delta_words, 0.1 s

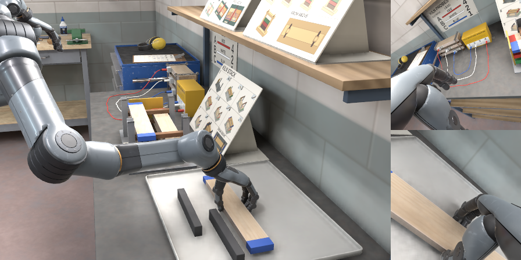R 102 597 990, 1 100 -1, 96 -1 29, 52, tips 17 13 124, 27 81 125, 6 82 124, -16 82 121. L -586 288 1636, 0 100 0, -67 0 -74, 96, tips 17 13 122, 29 -106 123, 6 -107 125, -18 -107 121. Camera 625, 0 36 93, 100 0 0

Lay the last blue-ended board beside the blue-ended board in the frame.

R left 2 up 35 away 4 close 15t504542487i498475495m500486497r500495499 L right 0
